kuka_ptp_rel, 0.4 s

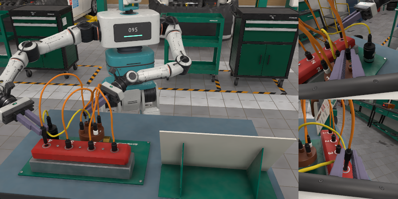R joints 70 68 -88 49 -7 59 -99, 617 -472 188, 69 64 -34, 68 -73 0, 19. L joints 63 -1 -84 79 -153 24 38, 504 -299 179, 40 -85 -33, -90 -43 0, 15. Torso joints 387. Base. Camera 1558 -322 759, -85 25 -46, 28 96 -1

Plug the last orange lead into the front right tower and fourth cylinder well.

R: PTP_REL {A1 -0.20, A2 -0.19, A3 -0.01, A4 -0.19, A5 0.18, A6 -0.01, A7 -0.20}
R: GRIP(0.0)
L: PTP_REL {A1 -0.07, A2 -0.22, A3 -0.02, A4 -0.43, A5 0.08, A6 -0.18, A7 -0.18}
L: GRIP(0.0)
